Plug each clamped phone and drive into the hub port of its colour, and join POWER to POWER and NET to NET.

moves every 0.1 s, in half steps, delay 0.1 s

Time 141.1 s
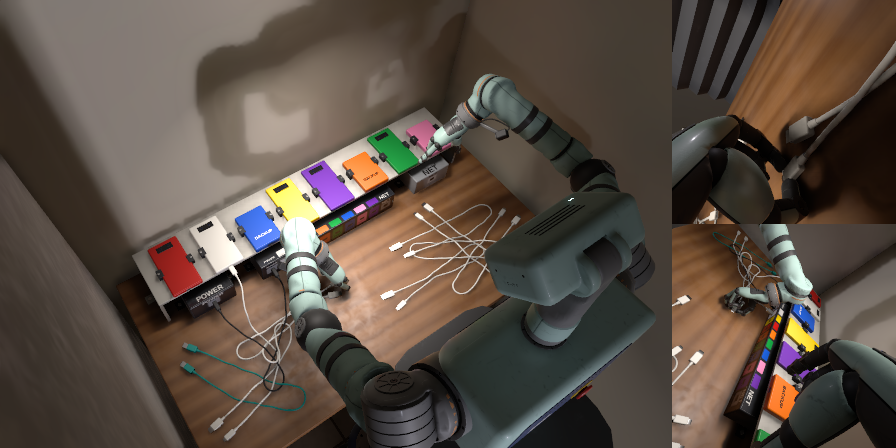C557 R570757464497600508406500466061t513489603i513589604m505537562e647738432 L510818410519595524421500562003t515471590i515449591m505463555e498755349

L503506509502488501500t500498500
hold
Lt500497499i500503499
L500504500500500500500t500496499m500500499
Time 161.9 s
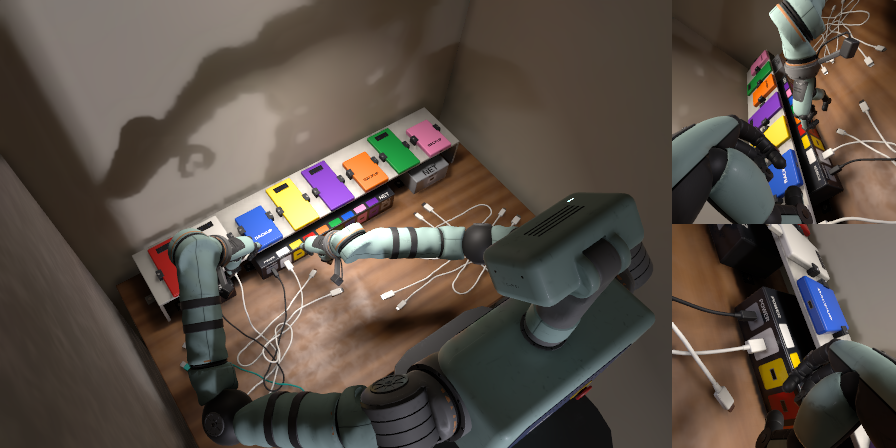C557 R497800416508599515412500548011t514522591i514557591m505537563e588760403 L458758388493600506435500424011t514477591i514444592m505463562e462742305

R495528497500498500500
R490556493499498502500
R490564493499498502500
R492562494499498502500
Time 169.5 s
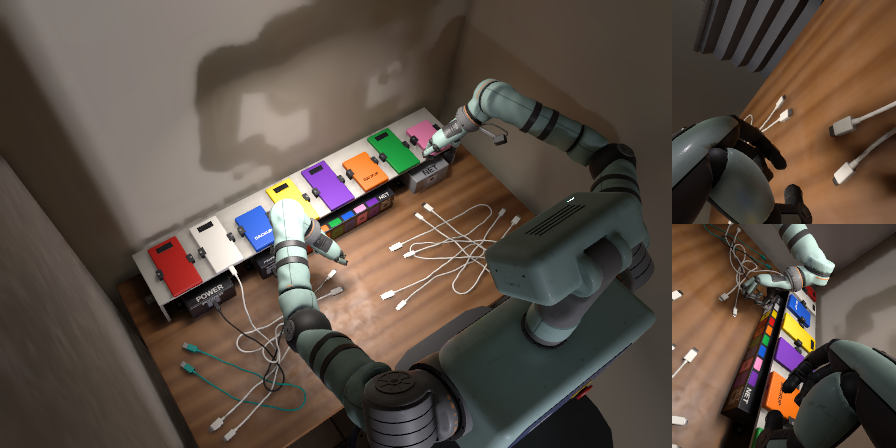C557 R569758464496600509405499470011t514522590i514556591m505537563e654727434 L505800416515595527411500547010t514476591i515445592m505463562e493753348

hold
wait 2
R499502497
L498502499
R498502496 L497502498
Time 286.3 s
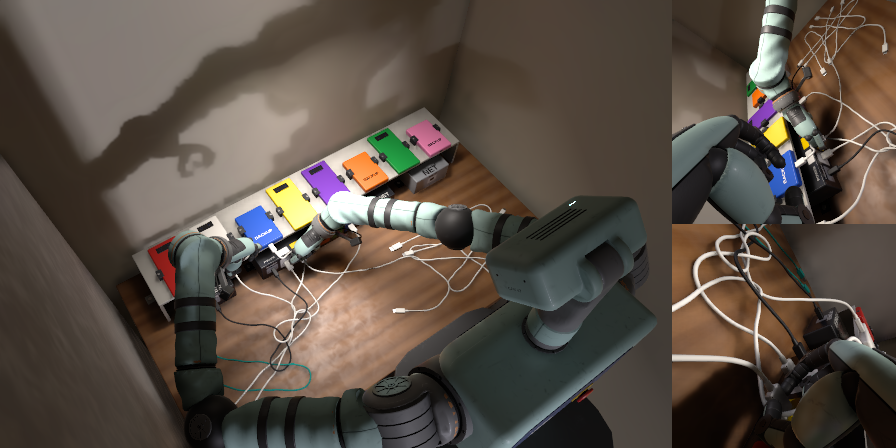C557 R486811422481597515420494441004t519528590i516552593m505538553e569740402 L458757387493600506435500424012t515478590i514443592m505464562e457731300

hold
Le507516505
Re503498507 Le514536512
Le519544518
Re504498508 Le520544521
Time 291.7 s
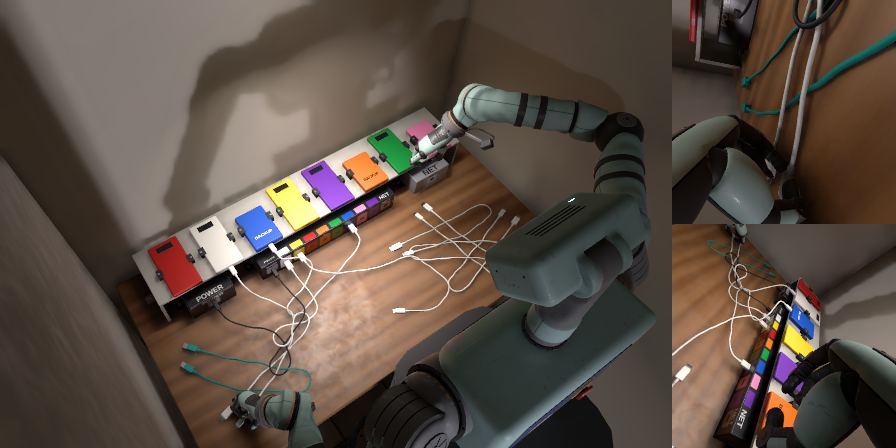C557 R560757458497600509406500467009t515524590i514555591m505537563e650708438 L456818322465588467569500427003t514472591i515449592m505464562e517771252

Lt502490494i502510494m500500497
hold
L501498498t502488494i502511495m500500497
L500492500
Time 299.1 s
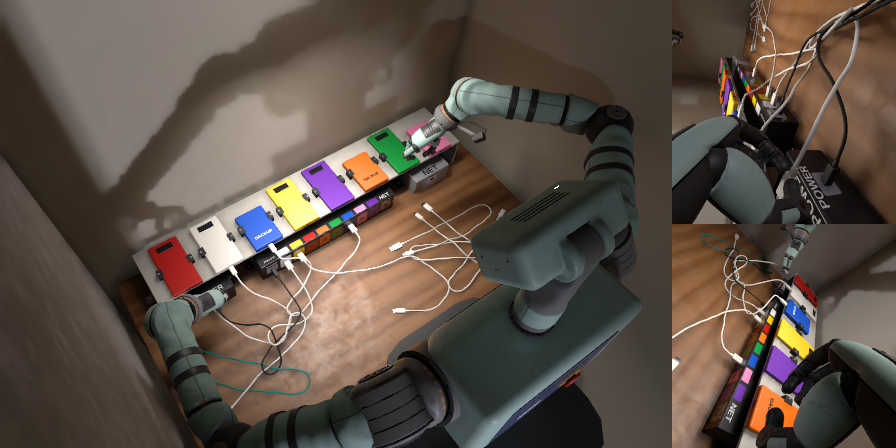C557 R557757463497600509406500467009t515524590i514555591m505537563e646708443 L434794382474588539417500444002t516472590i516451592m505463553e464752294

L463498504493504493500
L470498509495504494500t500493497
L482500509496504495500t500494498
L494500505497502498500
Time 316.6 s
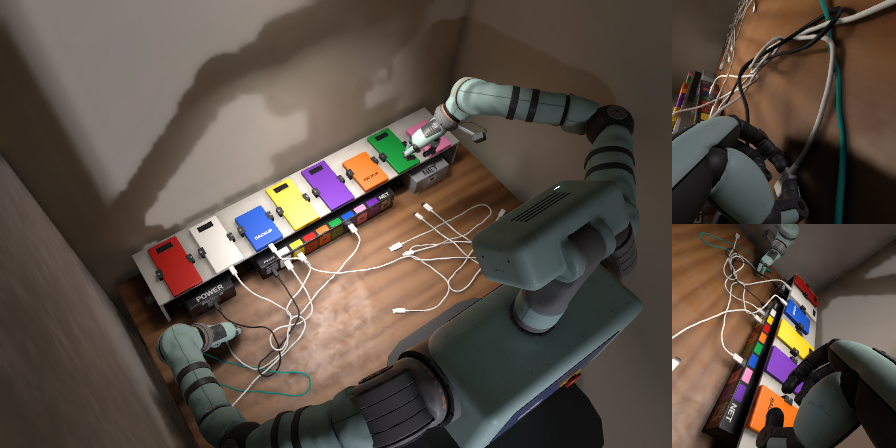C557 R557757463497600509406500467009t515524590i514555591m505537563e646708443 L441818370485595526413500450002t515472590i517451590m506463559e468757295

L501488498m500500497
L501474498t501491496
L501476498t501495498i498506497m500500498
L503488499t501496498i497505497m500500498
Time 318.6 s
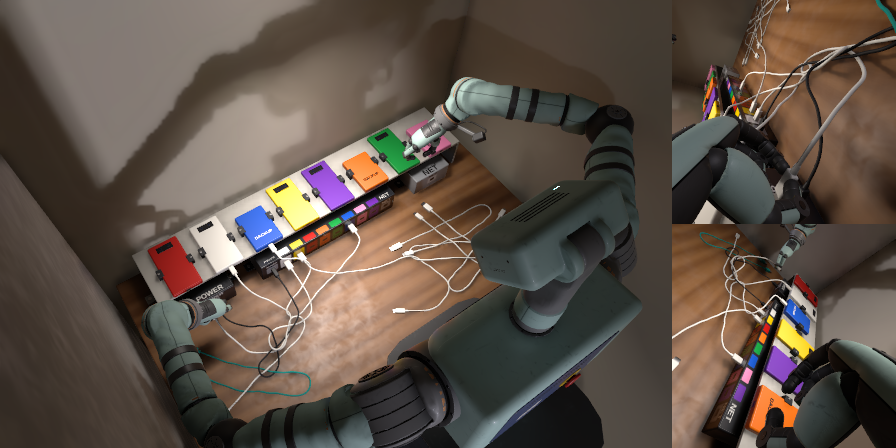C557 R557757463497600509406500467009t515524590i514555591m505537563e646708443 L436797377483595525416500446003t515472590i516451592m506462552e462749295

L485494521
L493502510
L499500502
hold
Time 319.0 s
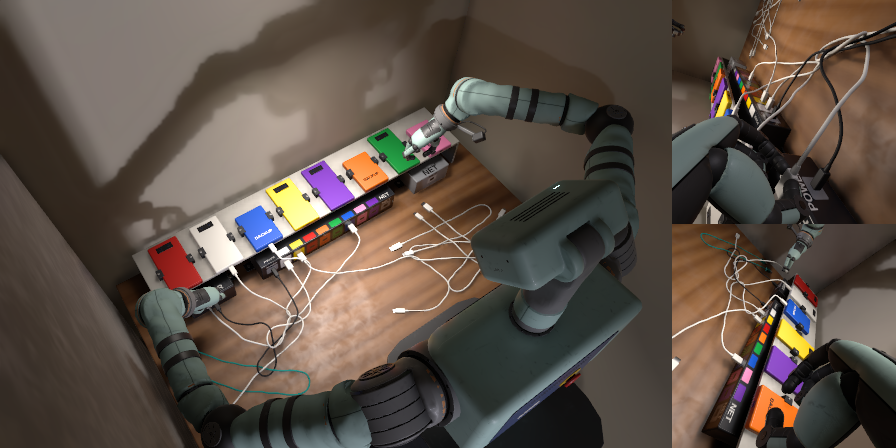C557 R557757463497600509406500467009t515524590i514555591m505537563e646708443 L433795381483595525417500444003t516472590i516451592m506462552e461747300

hold
L486502503498502499500
L468500507496504495500
L466500511495504494500
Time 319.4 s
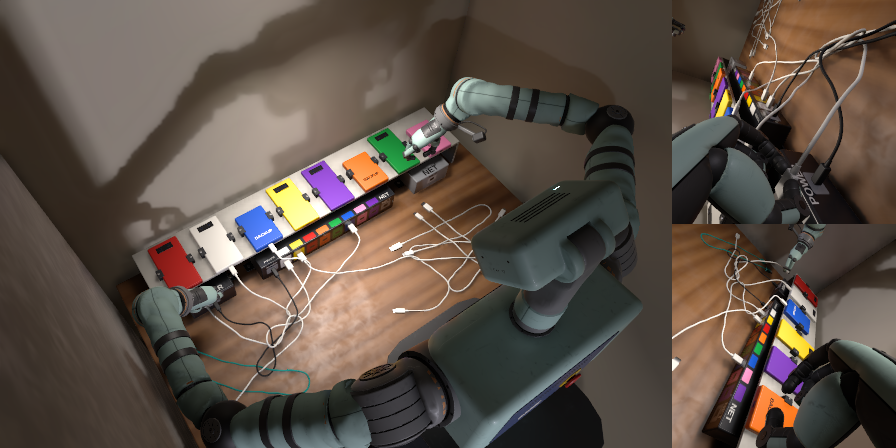C557 R557757463497600509406500467009t515524590i514555591m505537563e646708443 L431795382484595525416500445003t516472590i516451592m506462552e460747302

L471500514495504497500t499493497i501506496
L482500512497504498500t499494497
L491500506t499493497
L496500502t500494498
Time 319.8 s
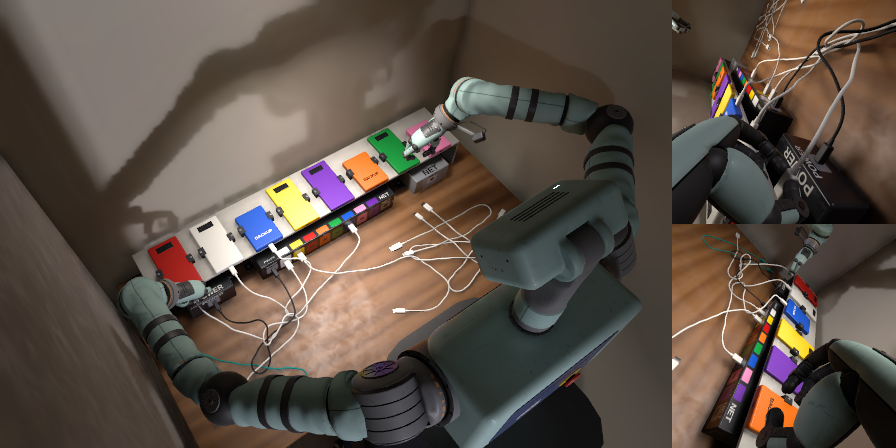C557 R557757463497600509406500467009t515524590i514555591m505537563e646708443 L426794385488597523415502447003t515472590i515451591m506462552e459743313

L500500500499500502500
hold
hold
hold
L500502500
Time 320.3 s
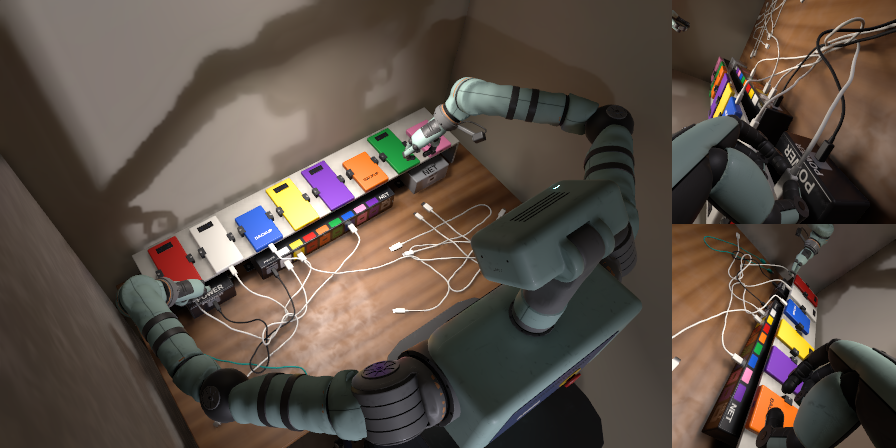C557 R557757463497600509406500467009t515524590i514555591m505537563e647708443 L425794385487597522415501447003t515472591i515451591m506462552e459743314

L497500501
L496500502
L497500505
L499500504
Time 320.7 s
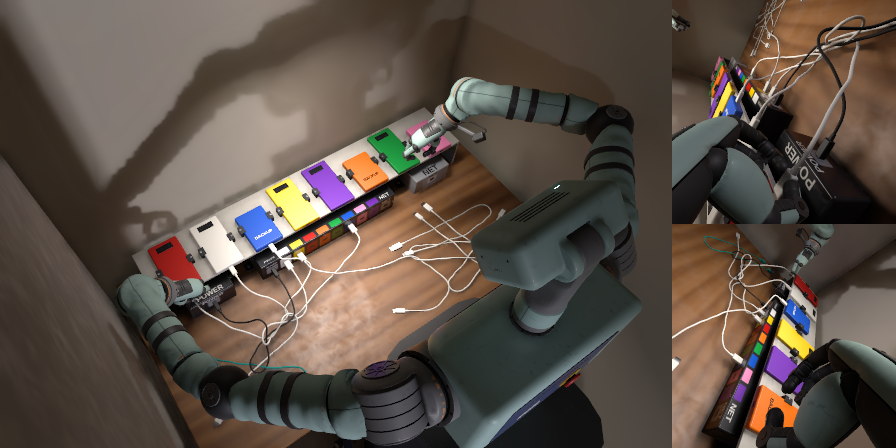C557 R557757463497600509406500467009t515524590i514555591m505537563e647708443 L424794386487597522415501448003t515472591i515451591m506462552e459742316

L499500504
L496500502t500493496i502507496
Lt500491496i502508496
Lt500490495i502509495
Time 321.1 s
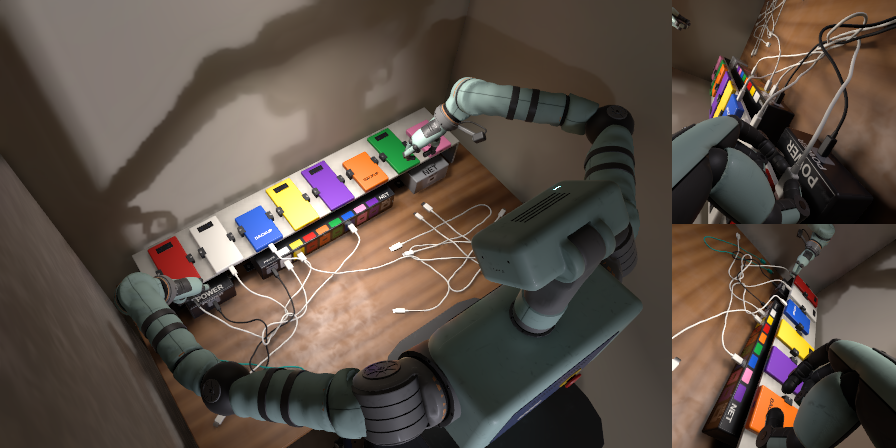C557 R557757463497600509406500467009t515524590i514555591m505537563e646708443 L424794386487597522415501447003t516472591i516451591m506462552e459742317

L501502503t500489495i501511494
Lt500487494i501512493
Lt500487493
hold
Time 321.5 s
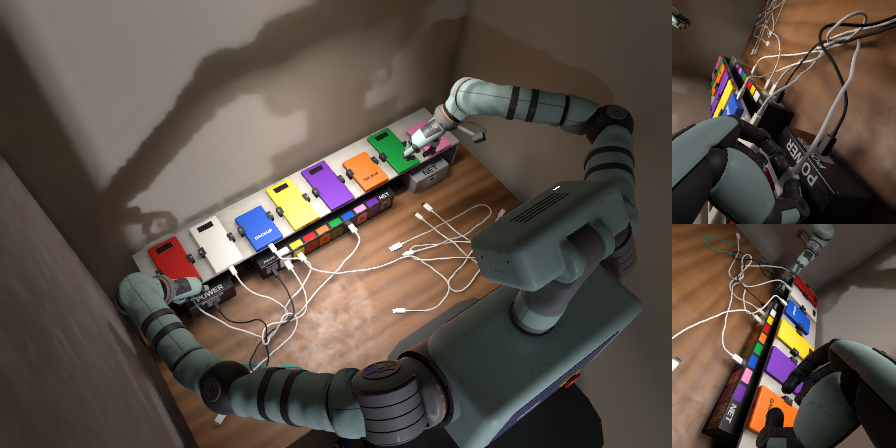C557 R557757463497600509406500467009t515524590i514555591m505537563e646708443 L424794386487597522415501447003t515472591i516452591m506462552e459742318

Li503512492
Lt500484491i503514490
L499500502501502498500t501482489i504516488
L498500503501504498500t501481489i504517488
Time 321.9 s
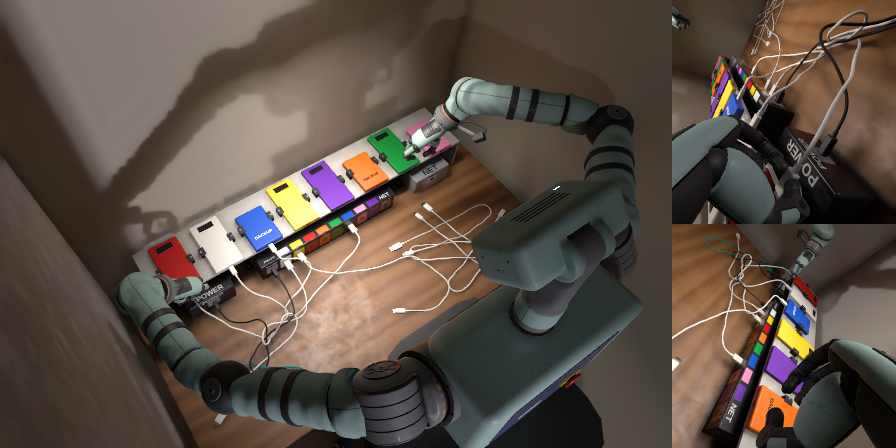C557 R557757463497600509406500467009t515524590i514555591m505537563e646708443 L424794386488597522415501448003t516472591i515452591m506462552e459742318

L497500505501506498500
L497500505502506497500
L495500504502506497500
L494500505502506497500
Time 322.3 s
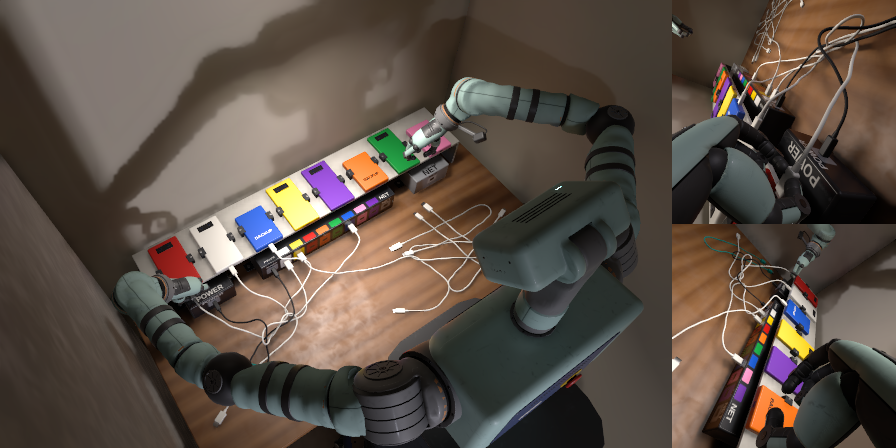C557 R557757463497600509406500467009t515524590i514555591m505537563e646708443 L424794387490597524413503451002t517472591i515451591m506462552e460740321

L497502505501506498500
L499502504501506498500
L499500502
L498500503
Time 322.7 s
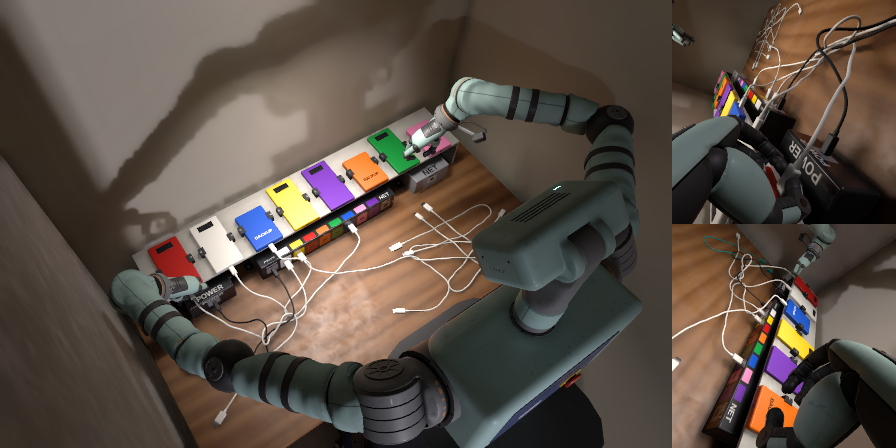C557 R557757463497600509406500467009t515524590i514555591m505537563e646708443 L423794388493597525411505455002t517472591i515451592m506462552e460738326

L497502505
L497500505
hold
Lt498482489i504518487
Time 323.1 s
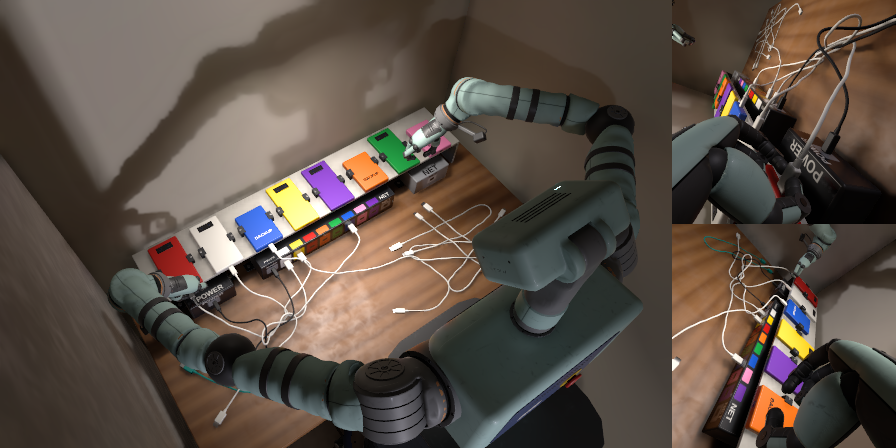C557 R557757463497600509406500467009t515524590i514555591m505537563e646708443 L423794388493597525411505455002t517472591i515451592m506462552e460737328

hold
hold
L498502503
L497502505
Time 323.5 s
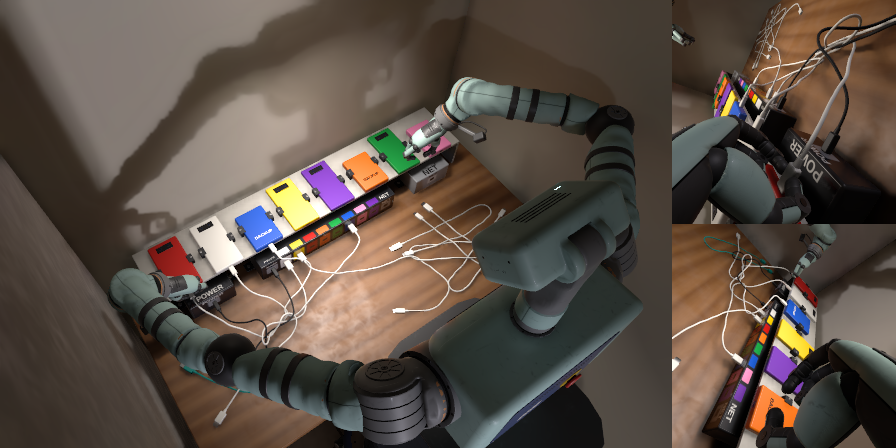C557 R557757463497600509406500467009t515524590i514555591m505537563e646708443 L423794388493597525411505455002t517472591i516451592m506462552e460737329

L497500505
L495500507
hold
L497502505t501482488i504517488
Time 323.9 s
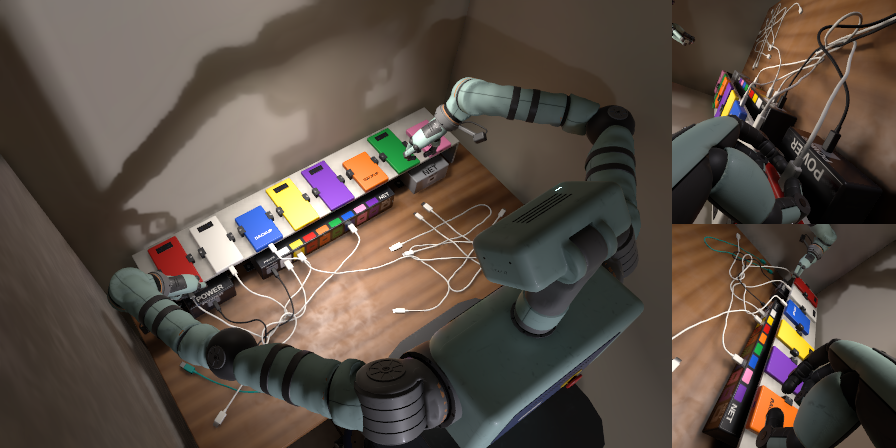C557 R557757462497600509406500467009t515524590i514555591m505537563e646708443 L422794389493597525411505455002t516472591i516451592m506462552e461736331

hold
hold
hold
hold
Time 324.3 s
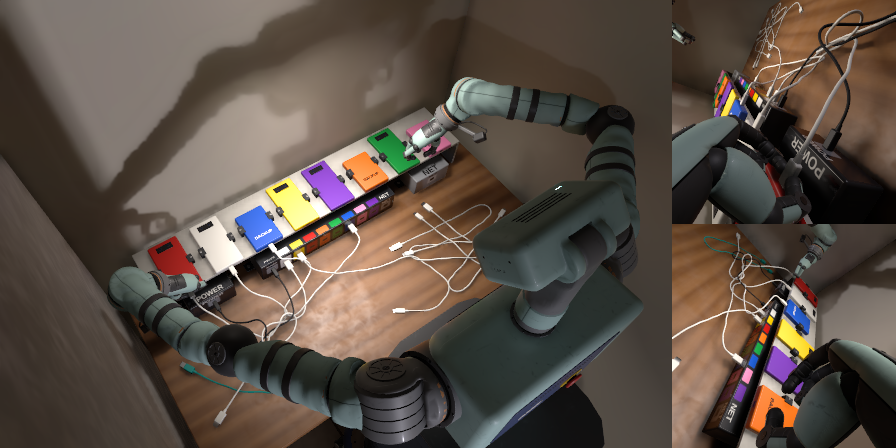C557 R557757463497600509406500467009t515524590i514555591m505537563e646708443 L422794389493597525411505455002t518471590i515451592m506462552e461735332

L498502499
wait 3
Lt499485491i503516490
L500502500t499493497i501507497
L499502502t500501500i500500501
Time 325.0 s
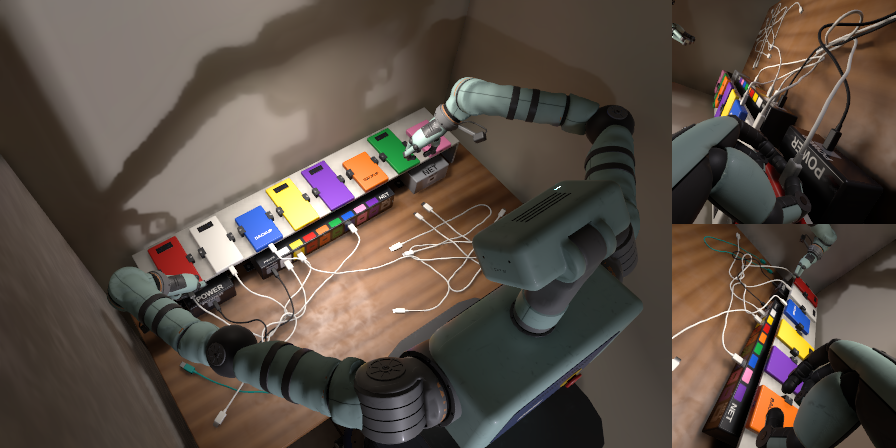C557 R557757463497600509406500467009t515524590i514555591m505537563e646708443 L422794389493597525411505455002t518471590i515451592m506462552e461735332

Li500499500
Lt500503500i500498500
Li500498499
Lt499506500i499495499m500500501
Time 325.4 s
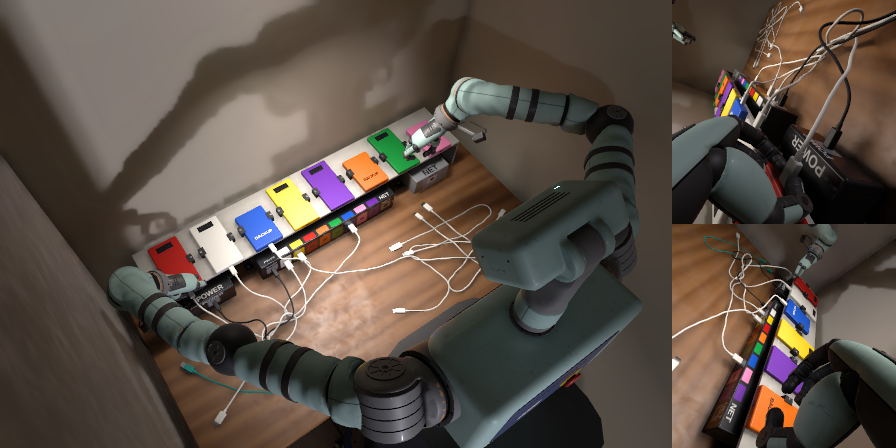C557 R557757463497600509406500467009t515524590i514555591m505537563e646708443 L422794389493597525411505455004t519472590i515449592m506462552e461735332

Lt497506501m500501504
Lt495506501m500501505
Lt494505501i500499500m500500505
Lt494504500m500500505
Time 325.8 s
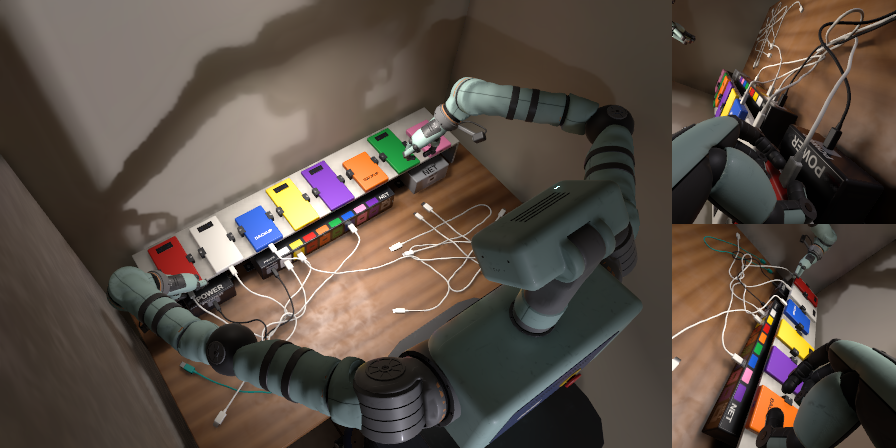C557 R557757463497600509406500467009t515524590i514555591m505537563e646708443 L422794389493597525411505455010t518476590i514444591m506463556e461735332

L501500498t493504500m500500505
hold
L498498499498502503500t493503500
L501494498496502509500t493504501
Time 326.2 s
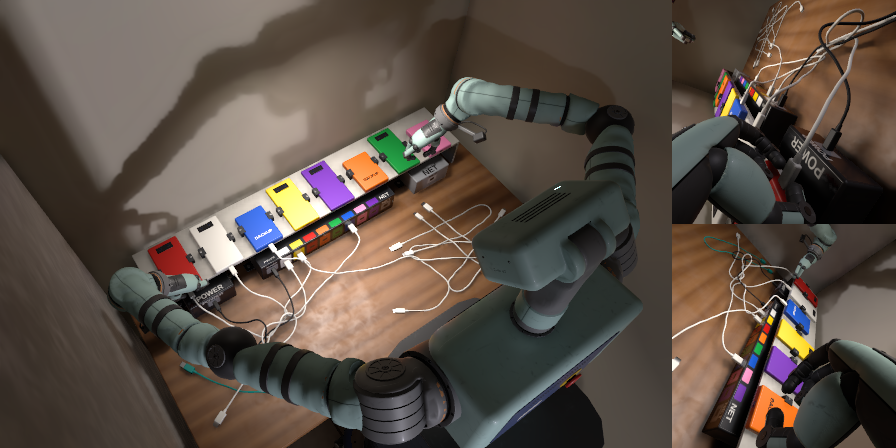C557 R557757463497600509406500467009t515524590i514555591m505537563e646708443 L422794389493597525411505455010t517477590i514444591m506463561e461736331

L508482496496498509500t492504501
L519468494498492503500
L543458486500484500500t500499500
L571448478503476499500t504497500
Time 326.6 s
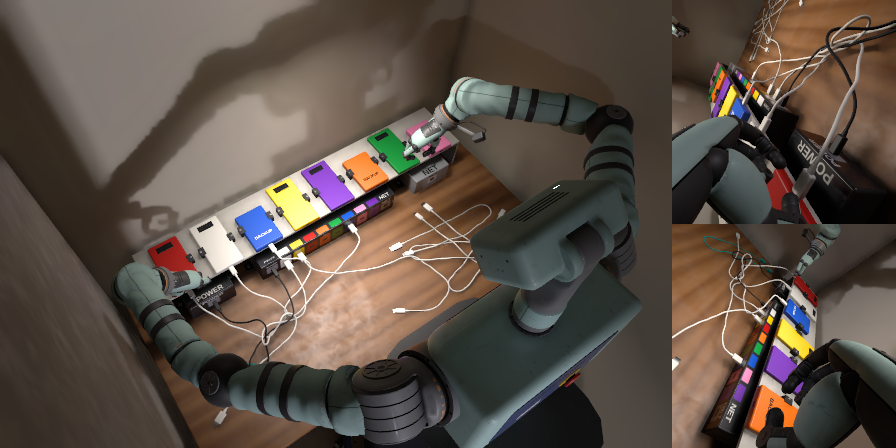C557 R557758463497600508406500467009t515524590i514555591m505537563e646708443 L425789388486597522413499450014t509480590i514444591m506463562e459739320

L591468473501466498500t505497500
L601498472501458498500
L593518477503448499500
L580524482503440499500
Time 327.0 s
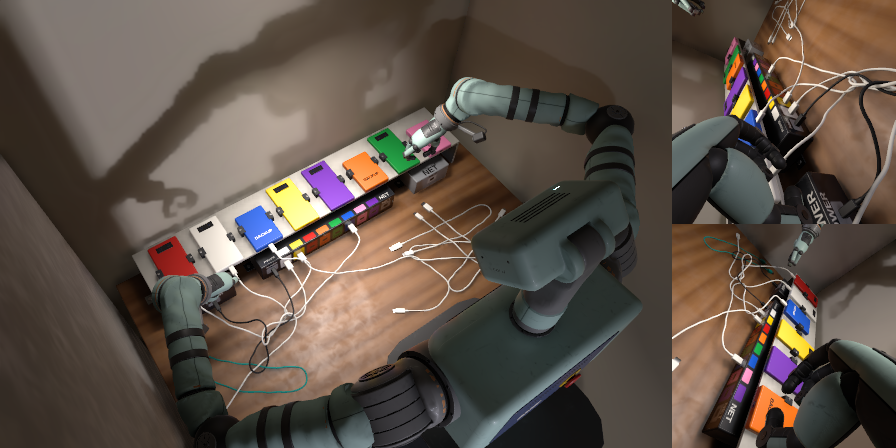C557 R557757463497600509406500467009t515524590i514555591m505537563e647708443 L444784382480596517431498427011t514477591i514444591m506463562e459743295

L566520485503440499500
L552516487503444499500e524526468
L530510491503458499500
L514504497503472499500
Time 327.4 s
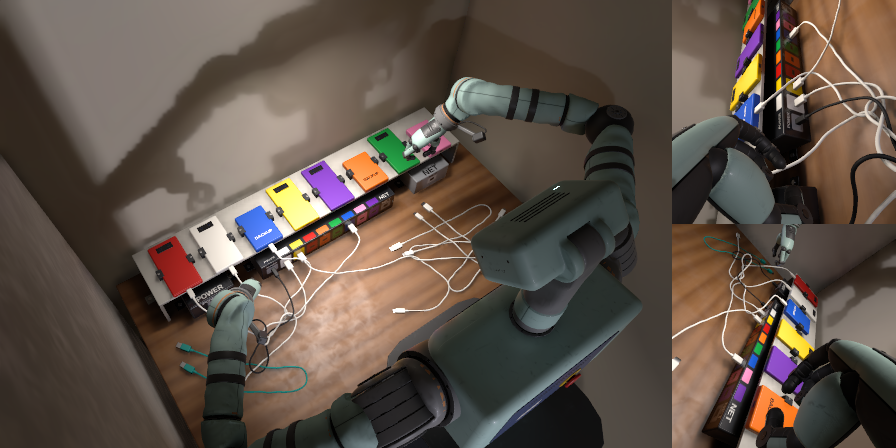C557 R557757463497600509406500467009t515524590i514555591m505537563e646708443 L457788379474596508468500405011t514477591i514444591m506463562e464748282

L504504498500486500500
L501502498
hold
hold
hold
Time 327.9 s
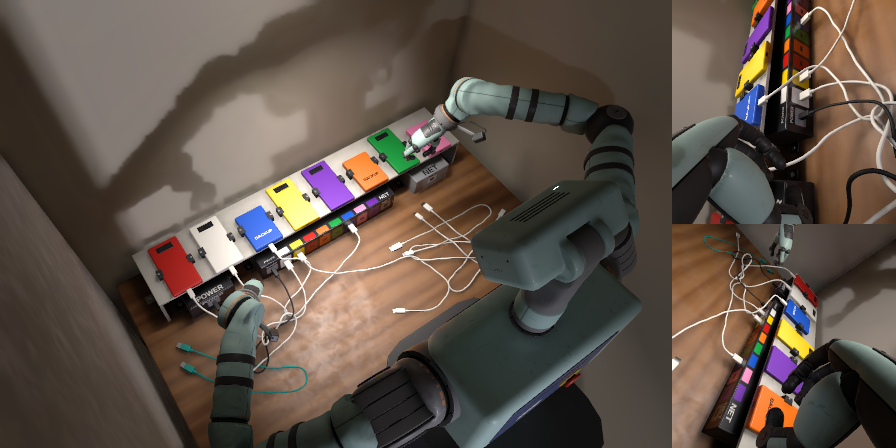C557 R557757463497600509406500467009t515524590i514555591m505537563e646708443 L458788379473596506477500403011t514477591i514444591m506463562e466750282

Le506510502
L501502498e515520503
Le511516502
hold
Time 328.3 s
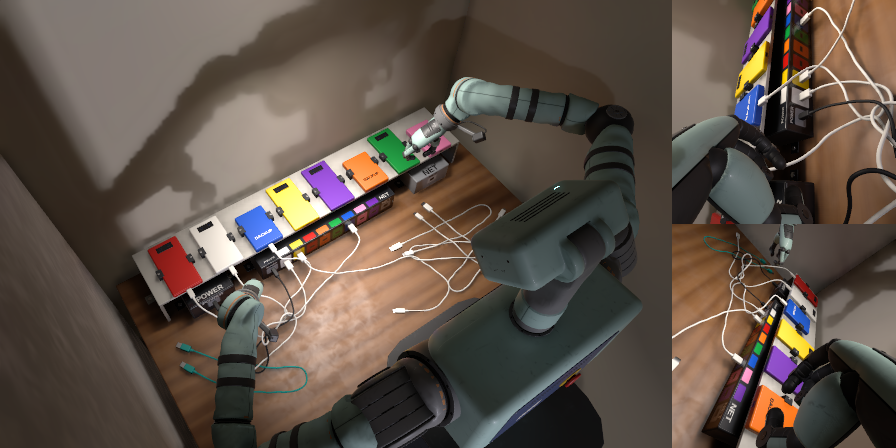C557 R557757463497600509406500467009t515524590i514555591m505537563e646708443 L458788379473596506477500403011t514477591i514444591m506463562e467752282

hold
hold
hold
L502502497500490500500t500501500i500499500
L501504488500476500500
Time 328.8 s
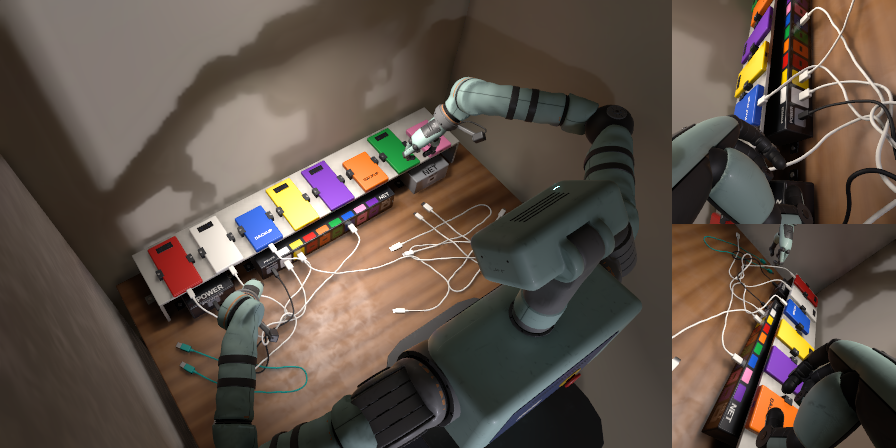C557 R557757463497600509406500467009t515524590i514555591m505537563e646708443 L458789379473596506477500403011t514477591i514444591m506463562e468753282

L498506464502462501500
L491510438501450503500
L485514419499448502500
L480516409499450502500e548512436
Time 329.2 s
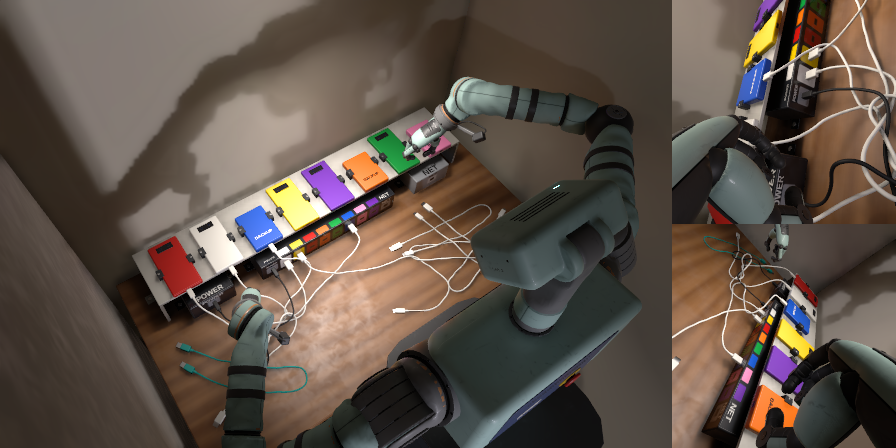C557 R557758463497600508406500467009t515524590i514555591m505537563e646708443 L457790372472596499504500400012t514478591i514443591m506463562e472756276

L476516404499452502500e554510435
L477516402499452502500e553506437
L480518402499452502500
L477518402498452503500
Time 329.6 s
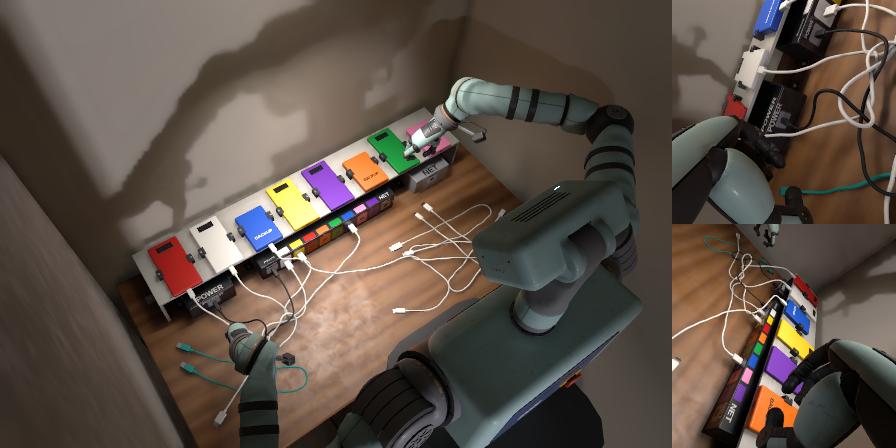C557 R557757463497600509406500467009t515524590i514555591m505537563e646708443 L452793351474596489541500409012t514478591i514443591m506463562e483758262

L476518404498450503500
L478520408497450501500
L483522423497450501500
L487524441497452501500
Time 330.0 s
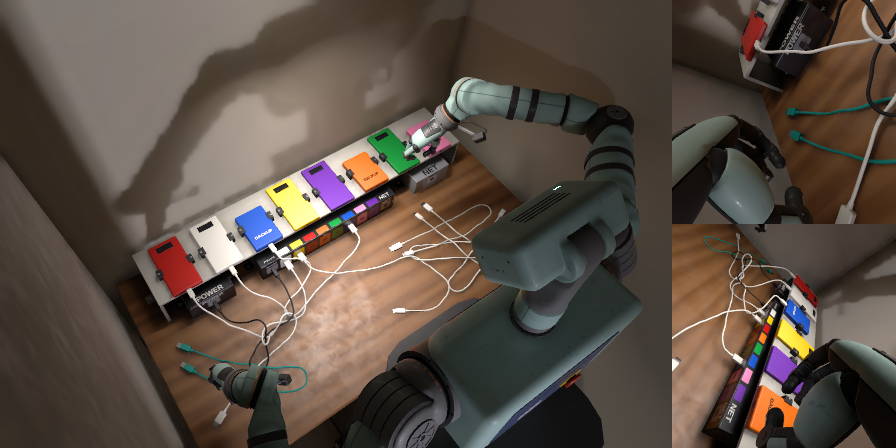C557 R557757463497600509406500467009t515524590i514555591m505537563e646708443 L447796329479596479571500430012t514478591i514443591m506463562e496759252

L494520467497464501500
L499514487499478502500
L499508497499490502500
L501504498
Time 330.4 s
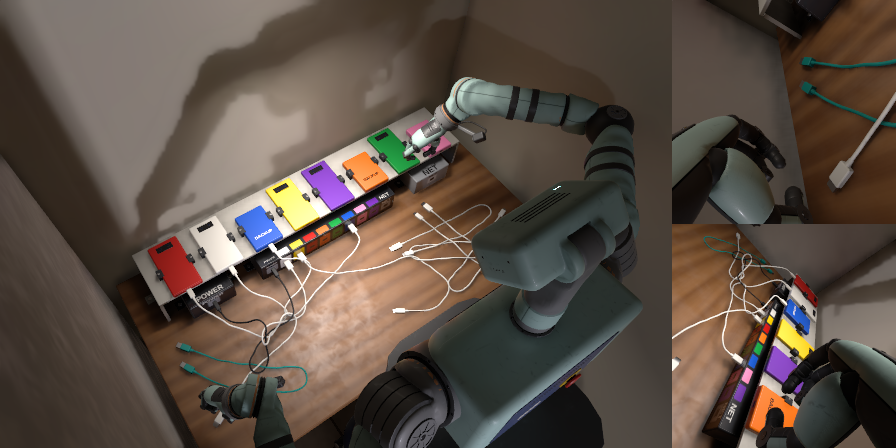C557 R557757463497600509406500467009t515524590i514555591m505537563e646708443 L445800321486595474588500452012t514478591i514443591m506463562e503764254

hold
hold
L498532506t500502500i500498500
L495562514500502500500
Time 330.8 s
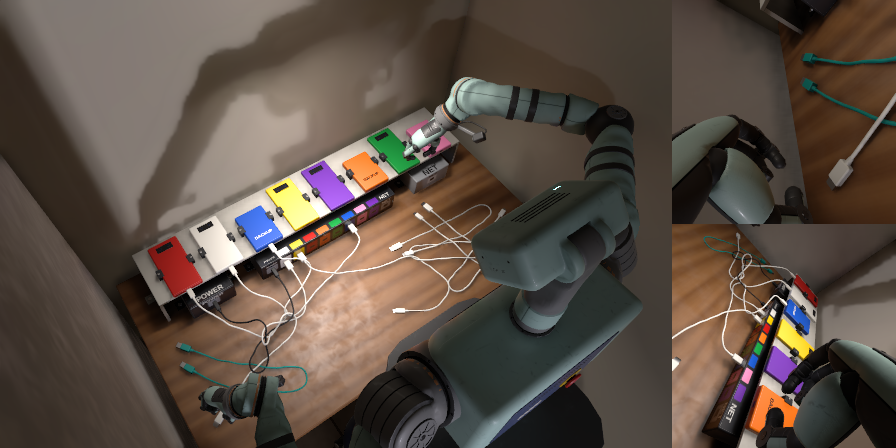C557 R557757463497600509406500467009t515524590i514555591m505537563e646708443 L445800321485595473588500453012t514478591i514443591m506463562e503765254

L497570515
L499564512500502500500
L500548507e495502507
L499532502e494498501
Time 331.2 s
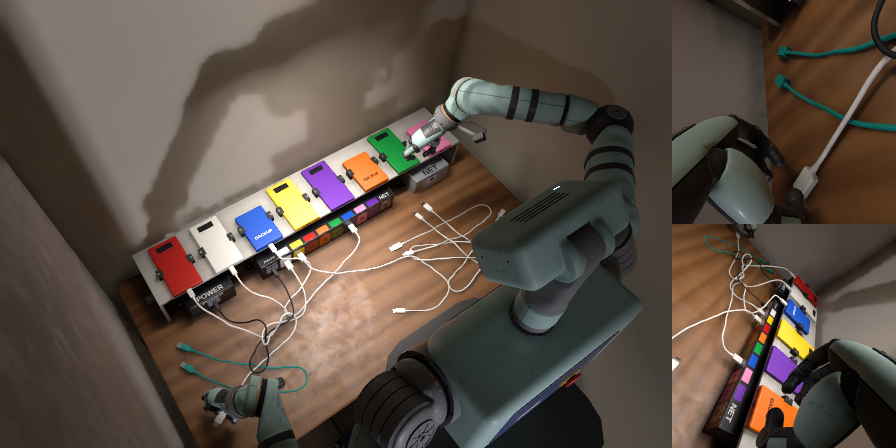C557 R557757463497600509406500467009t515524590i514555591m505537563e646708443 L444814324485595473588500452015t514480591i514441592m506463562e504768258

L500520500
L502512501
L501508498
hold
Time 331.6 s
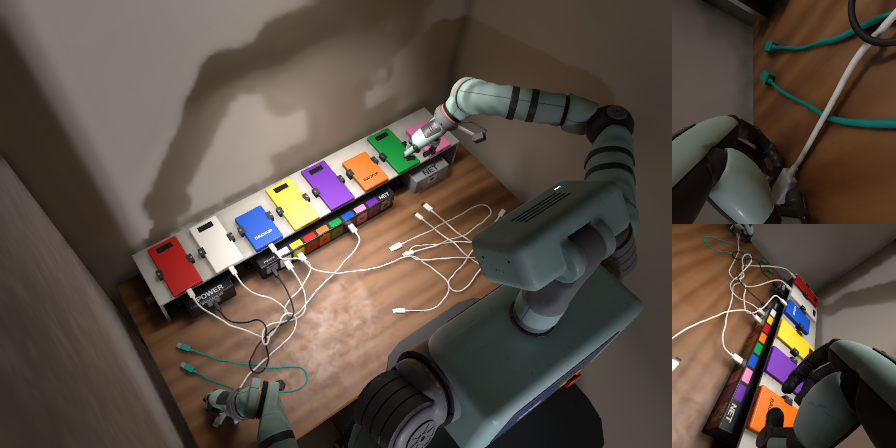C557 R557757463497600509406500467009t515524590i514555591m505537563e646708443 L444819324485595473588500452015t514480590i514442591m506463562e503768258

L501506498
hold
Lt501497500i500502501
Lt501495500i500504501
hold
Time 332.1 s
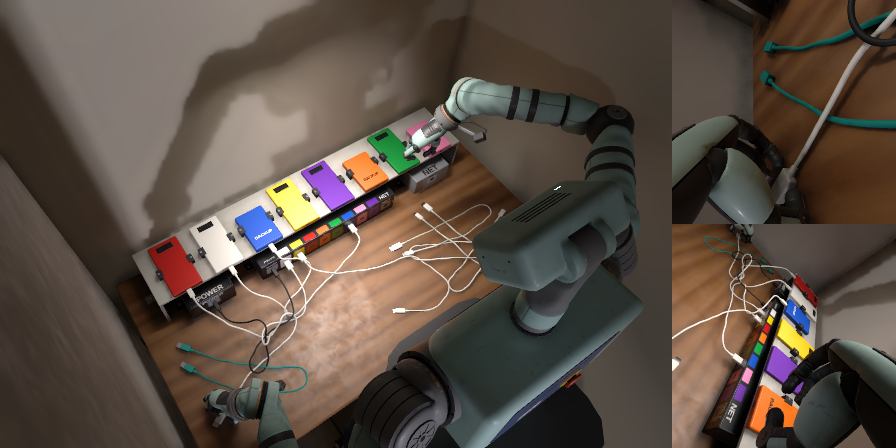C557 R557757463497600509406500467009t515524590i514555591m505537563e646708443 L444819324485595473588500452014t514479590i514442591m506463562e503768258

Li500504500
Li500504500
Li501504501
Lt500498500i500504501
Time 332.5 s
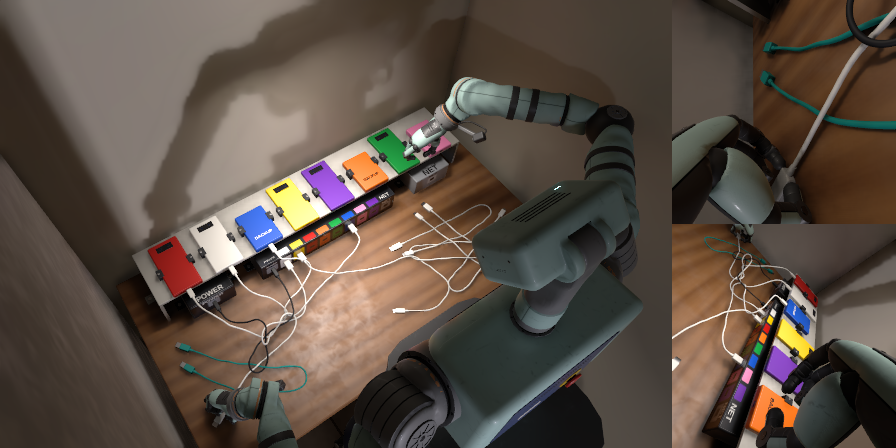C557 R557757463497600509406500467009t515524590i514555591m505537563e646708443 L444819324485595473588500452008t515475590i515446591m506463562e503768258

Li500504501
Li500502501
Lt500498499i500503499
Lt501493496i502508496m500500497
Lt501489494i502511494
Lt501489495
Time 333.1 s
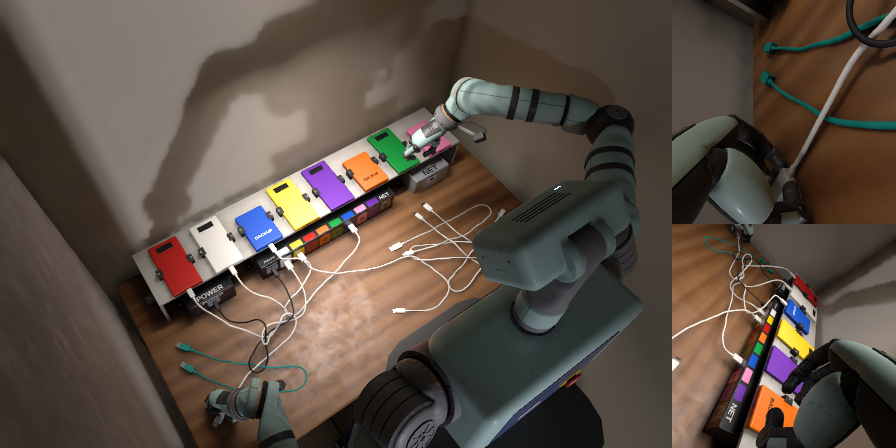C557 R557757463497600509406500467009t515524590i514555591m505537563e646708443 L444819324485595473588500452005t515473590i515448591m506463561e503768258

L501500498t501488495i502511495m500500497
L501494498
L501482498t501490496i502510496m500500497
L501472498t501494497i501507497
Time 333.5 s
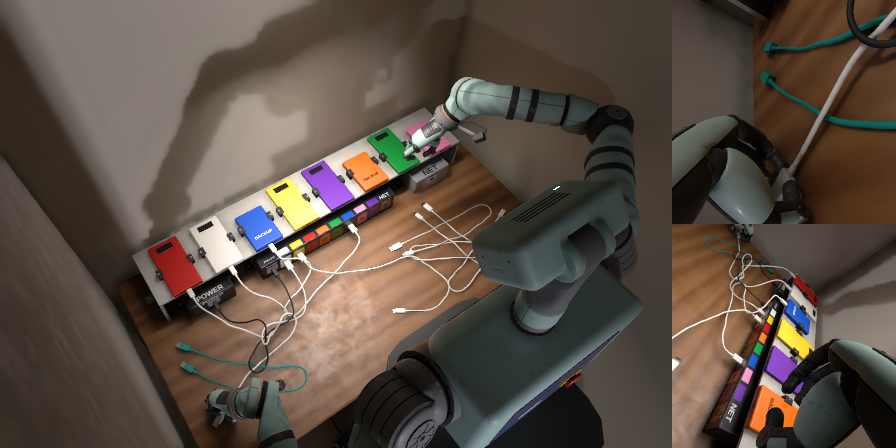C557 R557757463497600509406500467009t515524590i514555591m505537563e646708443 L444818324485595473588500452005t515473590i515449591m506463557e503768258

L501480498t500496498i500505498m500500498
Lm500500498
Lt500495498m500500498
Lt500494498i501506498m500500498
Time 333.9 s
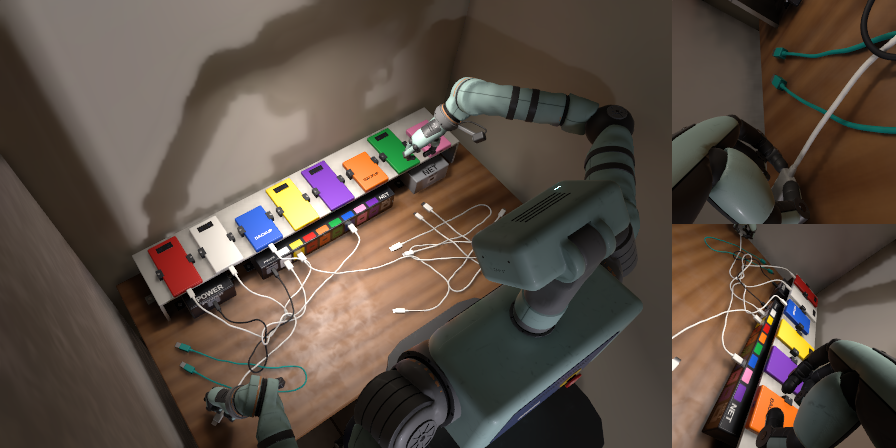C557 R557757463497600509406500467009t515524590i514555591m505537563e646708443 L444814324485595473588500452005t515474590i515449591m506463555e503767257

L500498500500502500500
L503484502500508500500
L509468508500518500500
L522456527500534500500
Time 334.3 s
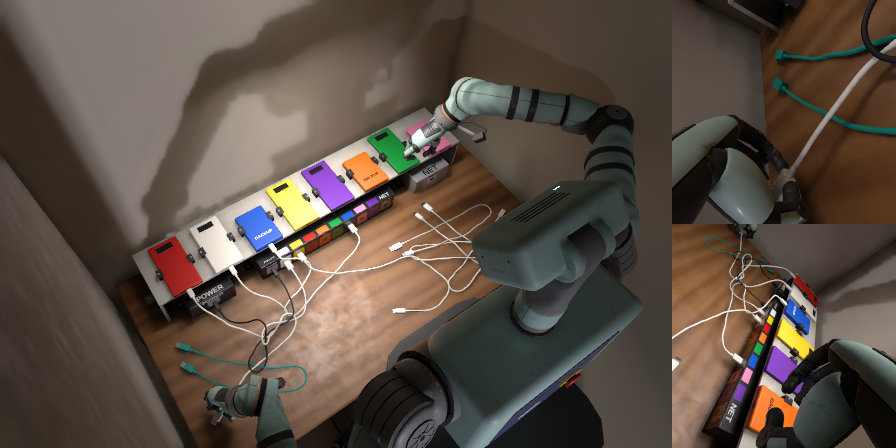C557 R557757463497600509406500467009t515524590i514555591m505537563e646708443 L445812325485595473586500450005t514474590i515449592m506463553e502766257

L538450548500548500500
L553460565500552500500t501493497i501506496m500499500
L561476578501554498500t501492497i501508496e458484512
L565488583501552498500t502491496i502509495e456494526
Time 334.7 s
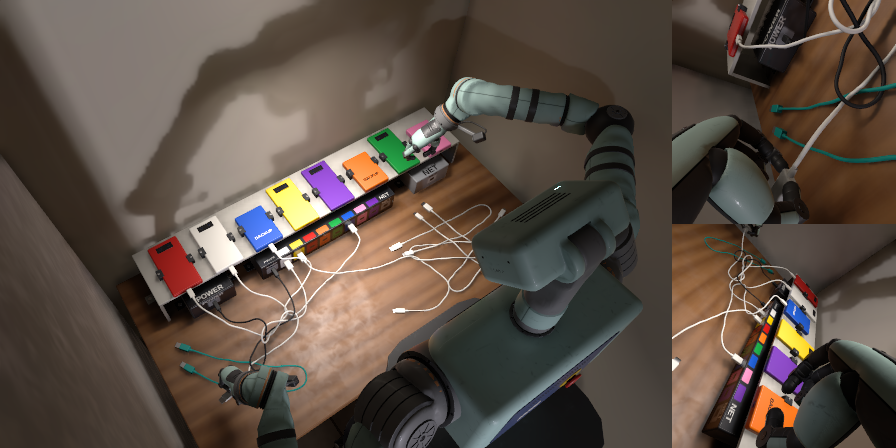C557 R557757463497600509406500467009t515524590i514555591m505537563e646708443 L452802335476595479566500425005t514473590i515449592m506463553e496761254

L567496587501550498500t502489495i502510495
L568500588501550498500t501488494i502511494
L570500586501550498500t501487494i502512493
L570500586501550498500
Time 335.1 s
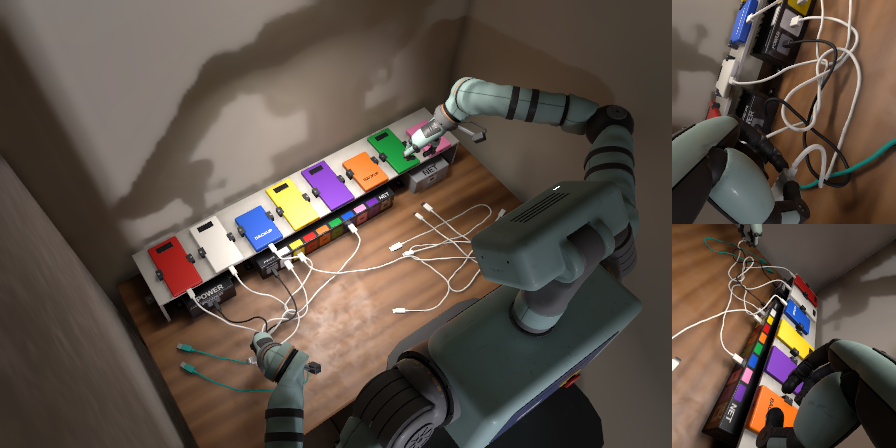C557 R557757463497600509406500467009t515524590i514555591m505537563e646708443 L466800354470595489532499405005t515473590i515449592m506462553e488762263

L568500588501550498500
L568500588501550498500
L570500586501552498500
L571500587501552498500
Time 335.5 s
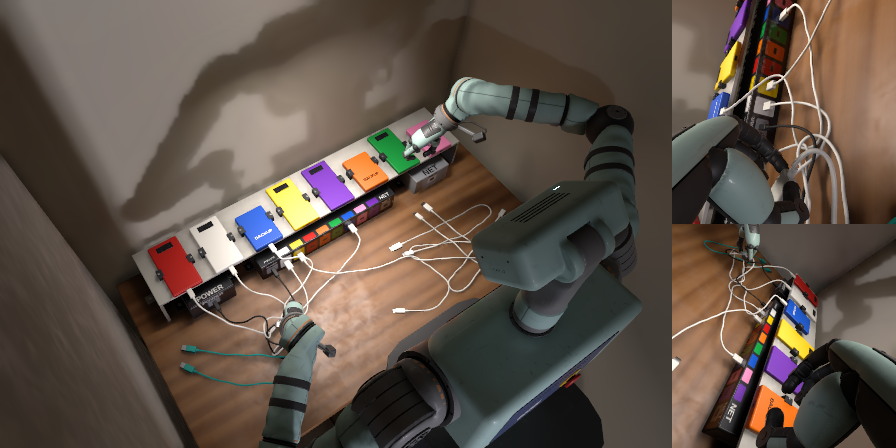C557 R557757463497600509406500467009t515524590i514555591m505537563e646708443 L481800373469595501495499400005t514473590i515449592m506462553e481765278

L568502588501550498500
L567504587501550498500
L563506589502552497500
L556514592502552497500
